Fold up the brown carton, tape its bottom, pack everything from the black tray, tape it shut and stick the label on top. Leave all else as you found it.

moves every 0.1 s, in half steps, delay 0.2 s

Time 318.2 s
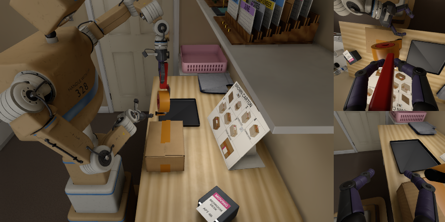C537 R462683482519553582597500477069t500457646i500543647e433646369 L490625474498598478485521597016t500517646i500485646e458551532

hold
B500497499
B500488493
B501474485
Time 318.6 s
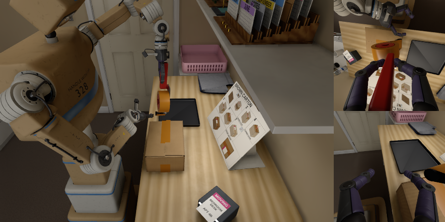C537 R462683482520553582597500477069t500457646i500543647e433646369 L490626474498598478485521597016t500517646i500485646e458551532

R498496490 B501460477
L497494484 B501450472
Lt500471486 B501443468
B501440466
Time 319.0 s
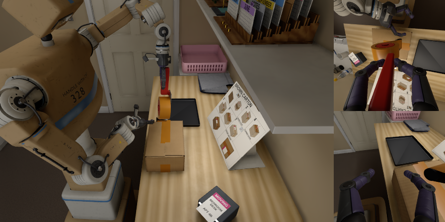C537 R465683462525553581596500471069t500457646i500543647e429646350 L492625452497598479491521597016t500517646i500485646e463551511

B501444468
B501452472
B500465480
B500480489
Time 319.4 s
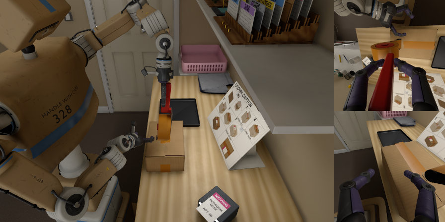C537 R466683432532553579593500463069t500457646i500543647e420646325 L492625419495598479500521598015t500516646i500484646e469551483

hold
hold
hold
hold
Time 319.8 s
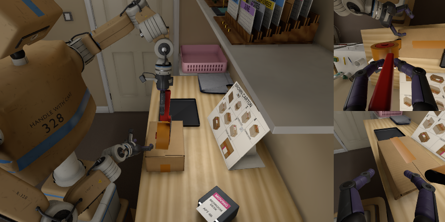C537 R466683426533553578592500461069t500457646i500543647e418646320 L492626413495598479502521598015t500516646i500484646e470551476

hold
hold
hold
hold
